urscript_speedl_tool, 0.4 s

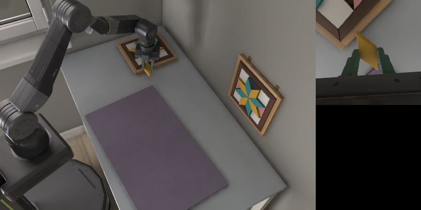R -50 1097 1067, 0 100 0, 98 0 -20, 34. Base. Camera 1169, 0 80 60, 100 0 0

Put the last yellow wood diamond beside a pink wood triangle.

speedl(in_tool([0.242, -0.075, 0.000, -0.02, 0.00, 0.23]), a=5)
rq_move(255)
set_base([0.000, 0.000, 0.000])
